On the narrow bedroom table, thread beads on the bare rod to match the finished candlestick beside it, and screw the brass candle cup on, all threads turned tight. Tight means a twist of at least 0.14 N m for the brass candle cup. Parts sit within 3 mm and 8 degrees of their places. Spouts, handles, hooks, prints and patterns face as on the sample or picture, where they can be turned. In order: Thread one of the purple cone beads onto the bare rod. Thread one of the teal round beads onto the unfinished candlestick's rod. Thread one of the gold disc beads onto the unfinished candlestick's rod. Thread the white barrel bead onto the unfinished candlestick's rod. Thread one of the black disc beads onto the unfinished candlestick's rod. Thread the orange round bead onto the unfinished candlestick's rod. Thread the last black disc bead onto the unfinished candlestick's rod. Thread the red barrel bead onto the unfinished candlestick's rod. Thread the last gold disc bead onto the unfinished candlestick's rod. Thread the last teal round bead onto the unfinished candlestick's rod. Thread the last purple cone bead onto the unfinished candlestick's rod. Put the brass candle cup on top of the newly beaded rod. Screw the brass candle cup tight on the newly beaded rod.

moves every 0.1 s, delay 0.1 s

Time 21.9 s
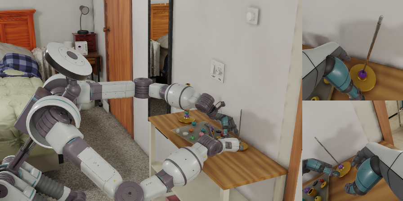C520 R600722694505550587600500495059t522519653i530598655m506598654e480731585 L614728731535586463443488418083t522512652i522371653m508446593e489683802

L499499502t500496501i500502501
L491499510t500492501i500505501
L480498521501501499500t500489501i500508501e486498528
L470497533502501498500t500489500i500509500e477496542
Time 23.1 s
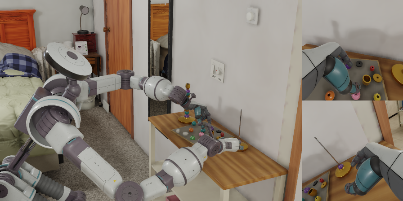C520 R600722694505550587600500495059t522519653i530598655m506598654e480731585 L578725769540586469440498420033t522478653i522404654m508446593e456681844

L477498524t500502500i500501500
L488499512501500500500t500498500i500504500m500500498
Lt500501500i500501500m500500501
Lt500496500i500504500m500500501
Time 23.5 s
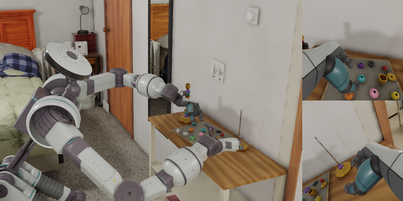C520 R600722694505550587600500495059t522519653i530598655m506598654e480731585 L572724776541586470440500420028t521476653i522409654m509446592e449681849

Lt500495500i500504500m500500501
Lt500499500i500499500
Lt500496500i500503500m500500498
L502501499t500499500i500501500m500499500
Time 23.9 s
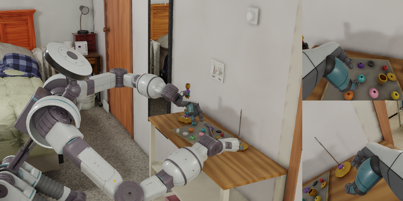C520 R600722694505550587600500495059t522519653i530598655m506598654e480731585 L572724776540586470440500420024t522473653i522411654m509446593e449680849

L510505493t500498500m500499500
L518510487t500494499i501505499m500500499
L517521487t500499500i500499500m500500501e517506487
L511528492t500497499i500503500m500501500
